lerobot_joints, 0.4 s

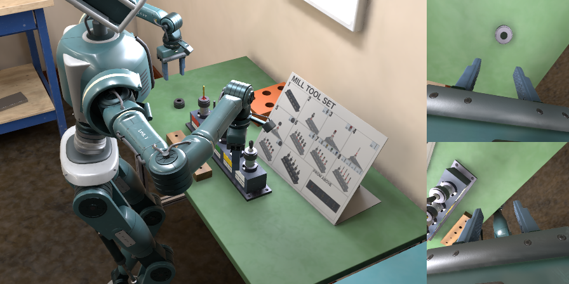R joints 102 76 -92 126 -82 96 70, 347 -309 1049, 0 0 -100, -34 -94 -1, 54. L joints 102 94 -115 137 -101 82 -26, 274 351 940, 0 0 -100, -93 -36 0, 58. Torso joints 430. Base. Camera 35 -1441 2014, 17 77 -61, 98 -21 0
{"right_j1.pos": 101.7, "right_j2.pos": 76.5, "right_j3.pos": -92.0, "right_j4.pos": 126.3, "right_j5.pos": -82.2, "right_j6.pos": 95.6, "right_j7.pos": 69.9, "right_grip.pos": 49, "left_j1.pos": 101.6, "left_j2.pos": 94.3, "left_j3.pos": -115.1, "left_j4.pos": 136.7, "left_j5.pos": -100.5, "left_j6.pos": 81.8, "left_j7.pos": -25.8, "left_grip.pos": 53, "t1.pos": 430.4, "forward.pos": 0.0, "left.pos": 0.0, "turn_left.pos": 0.0}

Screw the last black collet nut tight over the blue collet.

{"right_j1.pos": 101.4, "right_j2.pos": 95.9, "right_j3.pos": -89.2, "right_j4.pos": 128.8, "right_j5.pos": -83.4, "right_j6.pos": 100.1, "right_j7.pos": 51.9, "right_grip.pos": 49, "left_j1.pos": 95.3, "left_j2.pos": 84.5, "left_j3.pos": -119.2, "left_j4.pos": 136.1, "left_j5.pos": -107.4, "left_j6.pos": 73.6, "left_j7.pos": 1.0, "left_grip.pos": 53, "t1.pos": 430.4, "forward.pos": 0.0, "left.pos": 0.0, "turn_left.pos": 0.0}
